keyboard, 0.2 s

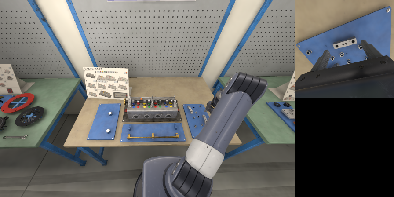R 476 717 459, -1 100 -1, -5 -1 -100, 88. Base. Head 0 48. Camera 778, 0 74 67, 100 0 0

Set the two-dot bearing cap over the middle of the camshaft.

> a1 w1
